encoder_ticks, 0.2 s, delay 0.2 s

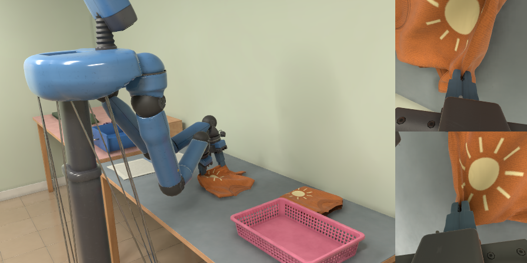R joints -34 13 100 12 -86 29, 485 118 78, 25 43 -87, 19 -90 -39, 4. L joints -4 25 86 9 -101 -159, 615 141 80, 17 -16 -97, -22 95 -20, 4. Torso joints 664. Base. Camera -467 -1427 759, 50 83 -25, 85 -53 -6
1657,2192,3191,2186,1070,2374,4,1997,2337,3026,2147,904,236,4,664,0,0,2048

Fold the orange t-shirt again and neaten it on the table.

1621,2194,3131,2187,1131,2396,6,2032,2314,3008,2151,925,211,6,664,0,0,2048
